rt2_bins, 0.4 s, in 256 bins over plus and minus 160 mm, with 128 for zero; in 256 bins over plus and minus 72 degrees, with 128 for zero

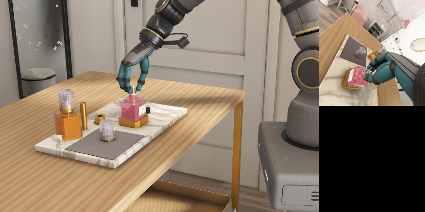R 485 -140 931, 9 0 -100, 74 66 7, 17, tips 13 25 105, 20 54 105, 6 54 105. Camera 304 1022 1298, 9 -94 -33, -100 -9 -2

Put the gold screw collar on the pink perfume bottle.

0 134 128 143 128 128 130 137 128 120 128 128 136 128 128 136 128
